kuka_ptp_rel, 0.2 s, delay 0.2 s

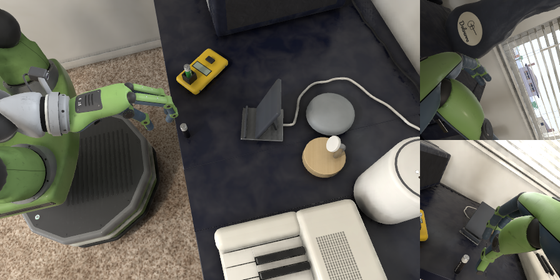R joints 22 -21 23 134 -92 5 83, 522 -274 978, 48 2 -88, 88 -3 48, 37, tips 14 15 146, 23 66 144, 6 67 144. L joints -19 -10 -3 119 -21 -10 101, 592 126 1196, 53 -85 8, -84 -51 18, 118, tips 15 27 141, 23 -110 144, 6 -110 144. Torso joints 226. Camera 619 -559 1446, -2 42 -91, 97 -20 -11

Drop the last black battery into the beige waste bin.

R: PTP_REL {A1 0.11, A2 0.14, A3 0.17, A4 -0.10, A5 0.36, A6 0.23, A7 -0.25}
R: GRIP(36.7)
